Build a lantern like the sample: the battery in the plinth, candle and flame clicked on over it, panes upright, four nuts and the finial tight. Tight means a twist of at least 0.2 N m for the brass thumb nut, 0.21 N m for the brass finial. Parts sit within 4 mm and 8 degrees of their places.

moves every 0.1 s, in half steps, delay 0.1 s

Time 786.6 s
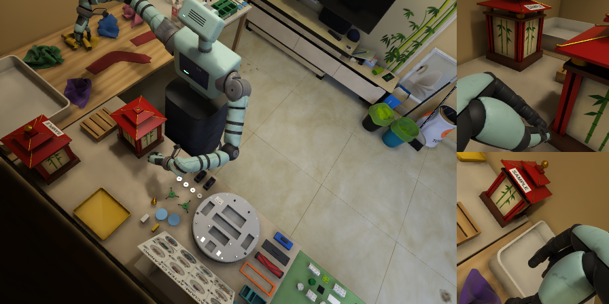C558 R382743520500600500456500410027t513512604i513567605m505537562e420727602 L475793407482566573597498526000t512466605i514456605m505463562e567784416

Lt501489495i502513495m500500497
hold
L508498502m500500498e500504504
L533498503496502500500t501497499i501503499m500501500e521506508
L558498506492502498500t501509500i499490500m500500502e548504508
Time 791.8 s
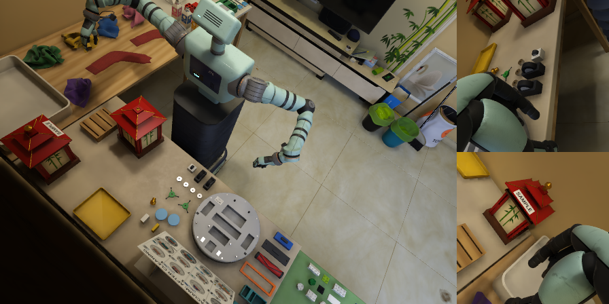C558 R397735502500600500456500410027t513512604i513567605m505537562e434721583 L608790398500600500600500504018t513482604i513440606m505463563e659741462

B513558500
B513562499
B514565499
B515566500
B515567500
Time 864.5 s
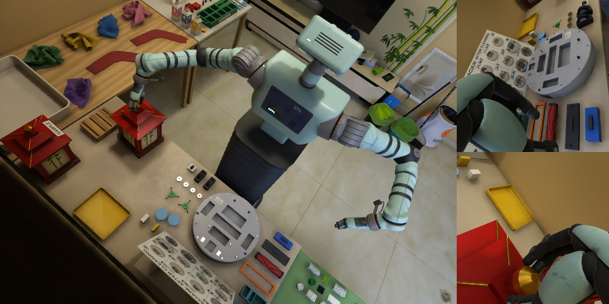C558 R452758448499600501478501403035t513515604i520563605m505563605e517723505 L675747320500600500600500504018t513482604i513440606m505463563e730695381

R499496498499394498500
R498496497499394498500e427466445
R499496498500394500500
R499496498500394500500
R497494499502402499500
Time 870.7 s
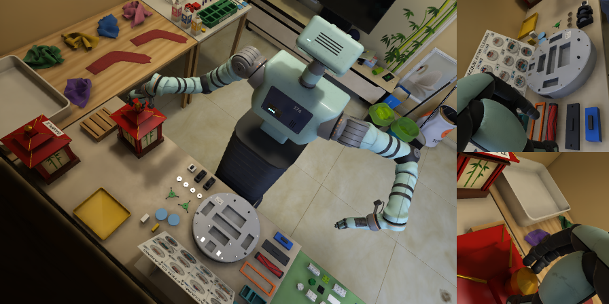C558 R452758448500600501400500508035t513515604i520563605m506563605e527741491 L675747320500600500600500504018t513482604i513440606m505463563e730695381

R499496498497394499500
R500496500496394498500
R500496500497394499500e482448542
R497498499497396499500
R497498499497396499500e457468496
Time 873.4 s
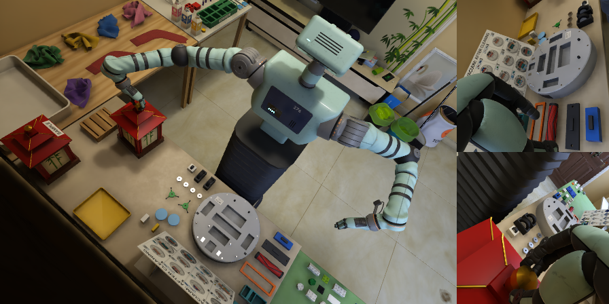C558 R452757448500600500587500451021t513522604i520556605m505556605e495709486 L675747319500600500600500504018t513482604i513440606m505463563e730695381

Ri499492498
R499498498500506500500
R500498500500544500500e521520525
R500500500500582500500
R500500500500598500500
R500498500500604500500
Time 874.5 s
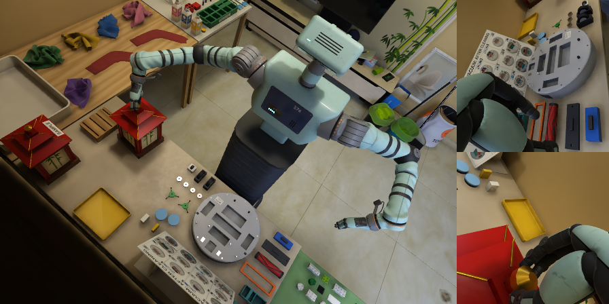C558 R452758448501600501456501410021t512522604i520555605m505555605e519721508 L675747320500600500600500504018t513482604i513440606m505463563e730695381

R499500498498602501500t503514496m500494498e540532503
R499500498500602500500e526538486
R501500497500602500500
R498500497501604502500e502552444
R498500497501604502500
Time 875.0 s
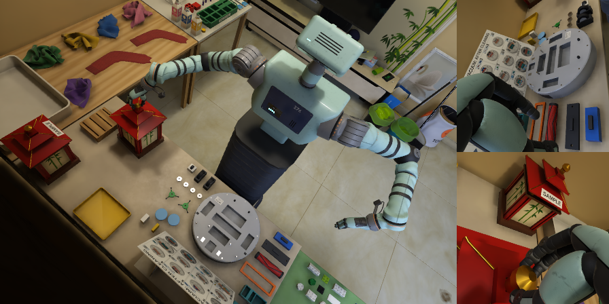C558 R452758448500600500401500487021t513521604i520556605m505555605e525732502 L675747320500600500600500504018t513482604i513440606m505463563e730695381

R498500497500604500500
R498500497502604499500
R496498498503602501500
R495498496503602501500
R496498498502604499500m500496499e497512310
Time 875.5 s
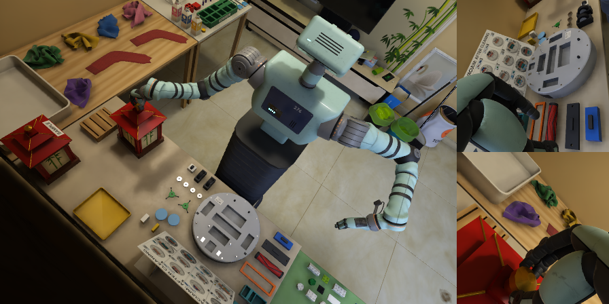C558 R452758448499600498435501576021t512520604i520554605m505554605e525747465 L675747319500600500600500504018t513482604i513440606m505463563e730695381

R498498497503596498500e492486325
R498500494505558497500
R498500497t506516496
R500500500503504501500m500492498
hold
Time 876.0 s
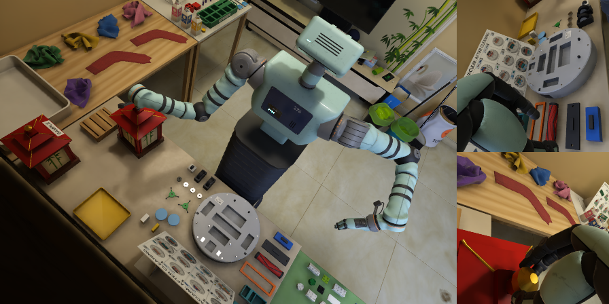C558 R452758448500600500476500597021t511522604i520555605m506556606e524745441 L675747319500600500600500504018t513482604i513440606m505463563e730695381

hold
Rt505511498i499495499m499494498
Rt501504499i499498499m500498499
Rt500499500i500501500m500501500
Rt500499500i500501500m500501500
Rt500498500i500502500m500502500
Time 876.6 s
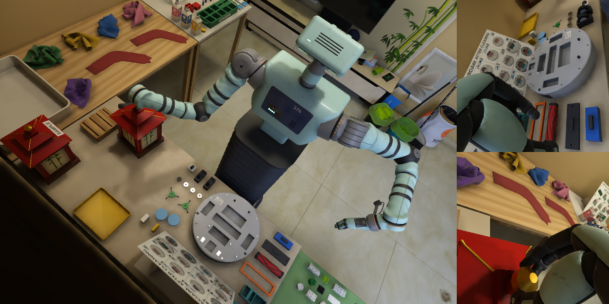C558 R452758448500600500476499597025t511520604i521557605m506558606e524745441 L675747319500600500600500504018t513482604i513440606m505463563e730695381

Rt500498500i500502500m500502500
Rt500494500i500507500m500507500
Rt501490500i500511500m500511499
Rt502492500
Rm499505500
Rm499501500
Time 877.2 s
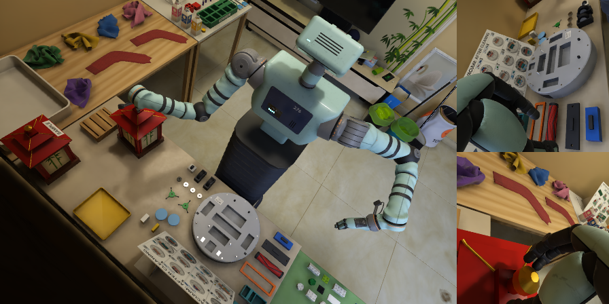C558 R452758448500600501476499597046t512510604i521568605m506569605e524745441 L675747319500600500600500504018t513482604i513440606m505463563e730695381

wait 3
R498496501
R498484501
R498472501497498499500
R498464504491486501500
R497462507485472502500
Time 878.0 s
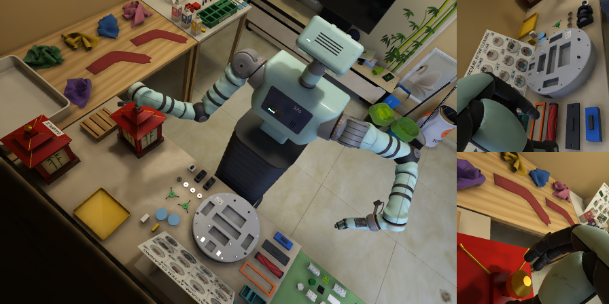C558 R452753448499600497471502596046t512510604i521568605m505569605e522744440 L675747319500600500600500504018t513482604i513440606m505463563e730695381

R495472508476456503500
R493484512468444506500e508512542
R491490513465438508500e509512551
R490494511464436507500e504510559
R489498512464436507500e502506565
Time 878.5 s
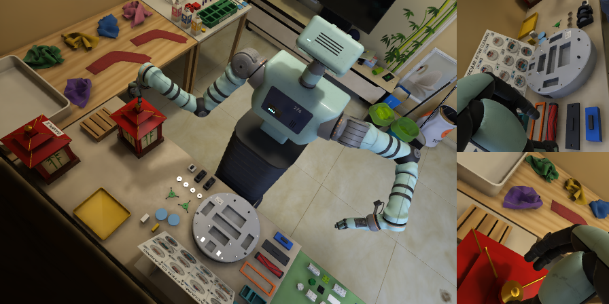C558 R450748449503595469427523564046t512510604i520569605m505569605e524747452 L675747319500600500600500504018t513482604i513440606m505463563e730695381

R488500510464438507500e499502572
R489502509464438507500
R489502509464436507500
R488504508462438508500
R488506508461438506500e475480528
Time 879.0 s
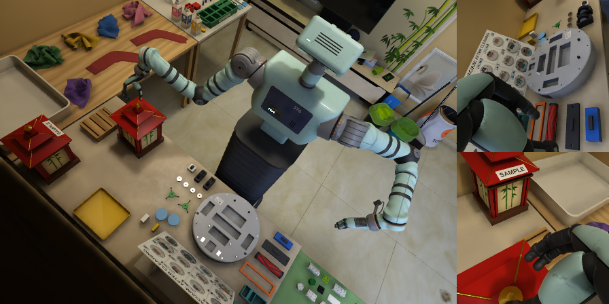C558 R448749450524582447404529502046t512510604i520569605m505569605e521745468 L675747319500600500600500504018t513482604i513440606m505463563e730695381

R488508508464438507500e465472523
R487508506464438507500e457466522
R486510504464438507500e447456522
R486510504465438508500
R488508503468444506500e439432527
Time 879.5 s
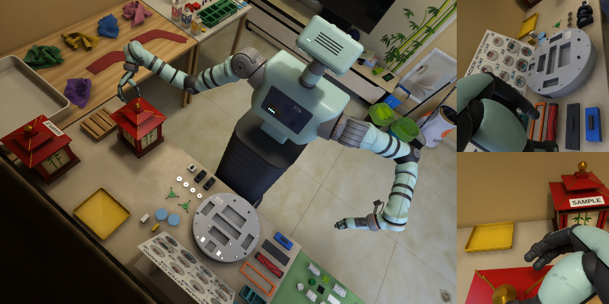C558 R446751452551566445419516443046t512510604i520569605m505569605e511737473 L675747319500600500600500504018t513482604i513440606m505463563e730695381

R489510502473450506500e430418521
R494506502479464504500
R500500500491484501500
hold
hold
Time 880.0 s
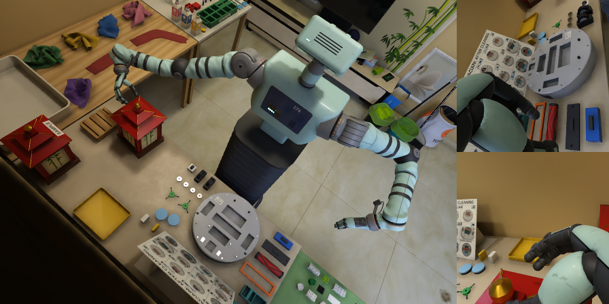C558 R444752453567558453442500418046t512510604i520569605m505569605e497719476 L674747319500600500600500504018t513482604i513440606m505463563e730695381

hold
hold
hold
Rt500498501i499503501m500496499
Rt500492501i497510501m499485491
Rt500485500i495516499m499473476
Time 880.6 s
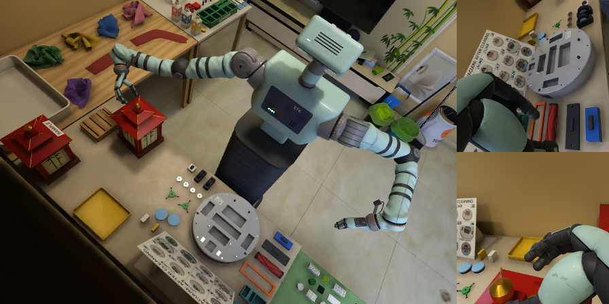C558 R444753453566558453442500418048t512508605i520571606m505566604e497719476 L674747319500600500600500504018t513482604i513440606m505463563e730695381

Rt501483499i495516498m500474465
Rt500487498i495510497m500484471
Ri498505499m500496484
Ri498502499m501499493
Rm501500495
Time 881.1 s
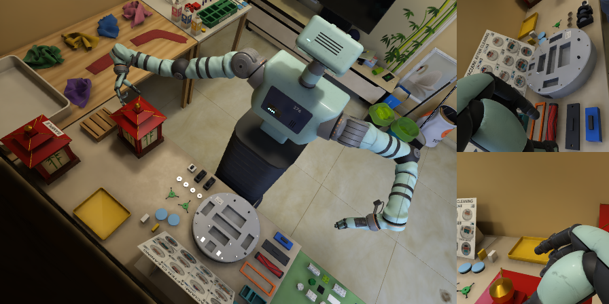C558 R445752453566558453442500418061t513490603i514589604m504537566e497719476 L675747319500600500600500504018t513482604i513440606m505463563e730695381

Ri499500500
hold
hold
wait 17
Rt500510502i500490502
Rt500516502i500484502
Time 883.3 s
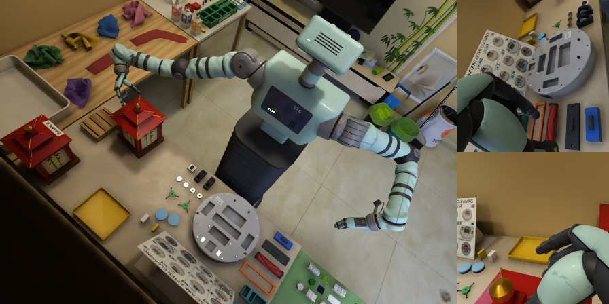C558 R444752453566558453442500418058t512491604i513587604m505537562e497719476 L675747319500600500600500504018t513482604i513440606m505463563e730695381

Rt500515501i500485501
Rt500510500i500489500
Rt500508500i500490500
Rt500504500i500496500
Rt500503500i500496500
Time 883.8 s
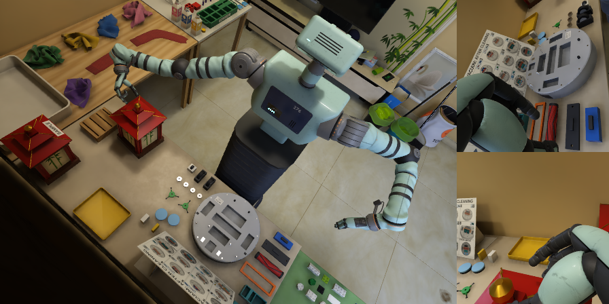C558 R444752453566558453442500418030t513509605i513567606m505537562e497719476 L675747319500600500600500504018t513482604i513440606m505463563e730695381

hold
Rt500502500i500498500
Rt500503500
Rt500503500
Rt500502499i500496499
R505502497t501507499i501492499m500500498
R515510490t500501500i500501500m500499500e520526506
R521514484m500500501e529536508
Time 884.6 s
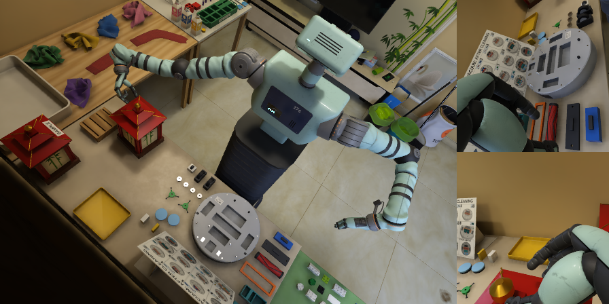C558 R445753452566558453442500418020t513516604i513560605m505537561e499722477 L674747319500600500600500504018t513482604i513440606m505463563e730695381

R523516483498500501500
R521516484i500501500
R519514488
R513508491
hold
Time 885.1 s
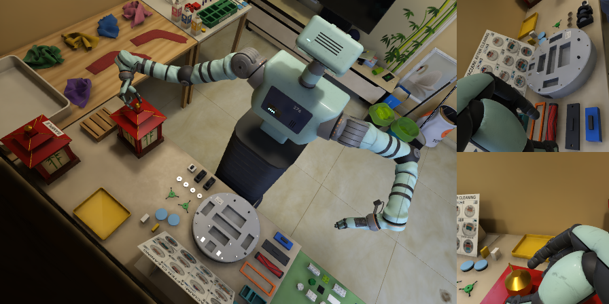C558 R451758448566558453442499418024t513514605i513565605m505537563e505730477 L675747319500600500600500504018t513482604i513440606m505463563e730695381

hold
hold
R499498498t500506500i500495500
R499498498502500499500
Rt500506500i500495500
Rt500505500i500495500
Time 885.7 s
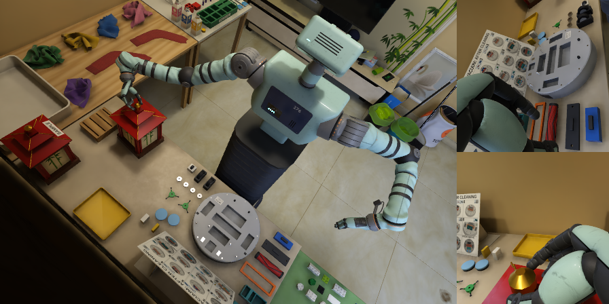C558 R451758448566558453442500418017t513519605i513560605m505537563e505730477 L675747319500600500600500504018t513482604i513440606m505463563e730695381

Rt500500499i500495500
R499498498500502500500i500495500
R500498500500514500500t500507499i500496499
R503498501500528500500t501518496i502487496m500500498
R504498502500534500500t502526492i503480492m500500497
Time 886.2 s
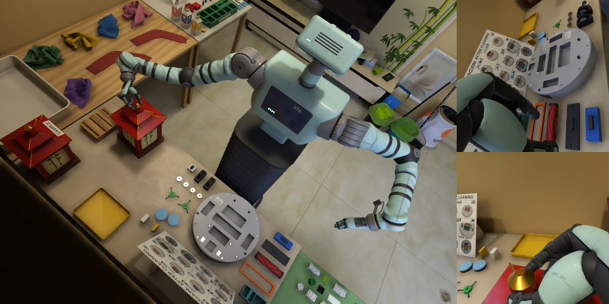C558 R451758448563558448436500423015t512519604i513556605m505537562e510734477 L674747319500600500600500504018t513482604i513440606m505463563e730695381

R504498502500534500500t503528490i503478491
R503498501498534501500i503477490m500500497e546540483
R503500501498536501500t505526491
R503500498500536500500t506525491i504476490m500500497
R503500498499534498500
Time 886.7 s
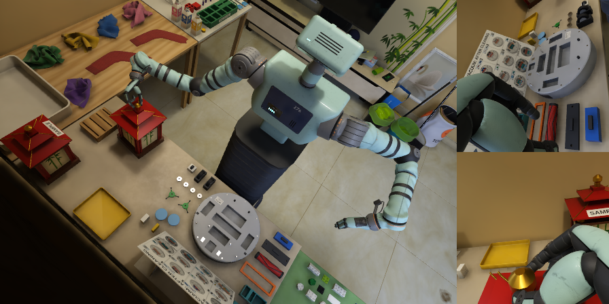C558 R451758449542559431414500448011t510523604i513556605m506537558e523745474 L675747320500600500600500504018t513482604i513440606m505463563e730695381

R504498495497534499500
R506500494500536500500t506525491i492477490m500500498e543526460
R505502492500536500500t510525491m500500498e542524454
R502504492500532500500t513523492i493480490m500500498e537520457
R498510494502518499500t516524491m500500498
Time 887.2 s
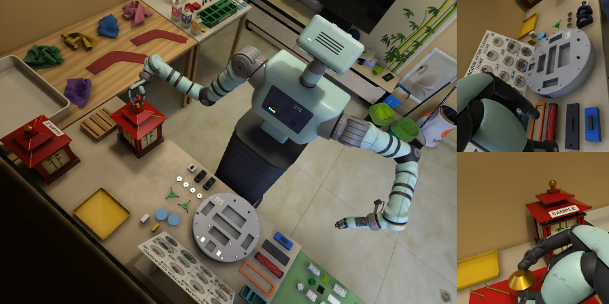C558 R452756449517558420402499479008t506525603i518553605m506537555e533751465 L675747320499600500600501504018t513482604i513440606m505463563e730695381

R497514495501506497500t509523492i500479491
hold
hold
R494500499500500500500
hold
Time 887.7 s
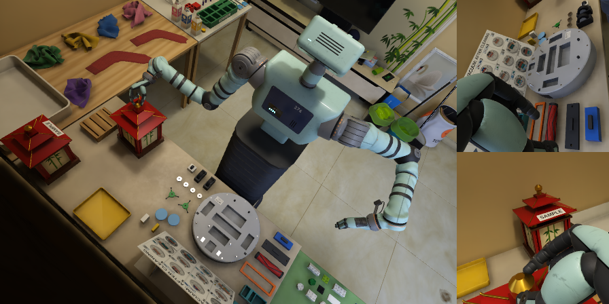C558 R452756450511558419401498485009t506524603i515553604m506537553e534752465 L675747320499600500600501504018t513482604i513440606m505463563e730695381

hold
hold
R497500499500500500500
hold
hold
hold
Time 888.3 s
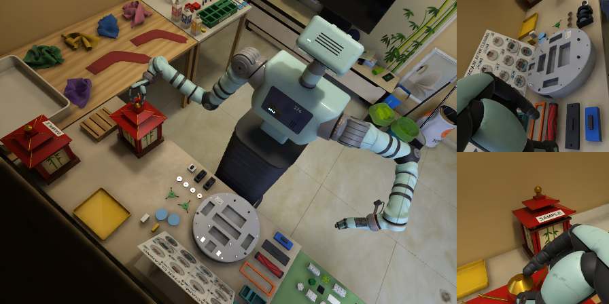C558 R452756450511558419401497485009t506523604i514552604m506537553e535752465 L675747319500600500600500504018t513482604i513440606m505463563e730695381

R497500499500500500500
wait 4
Rt505514496i501489496
Rt500501500i500499500
Rt500499500i500501500
Rt500499500i500502500
Rt501499500i500502500
Rt501498500i500503500
Rt503492500i500510501m500499503
Rt506491500i499512500m500500505
Rt505495500i499507500m500499506
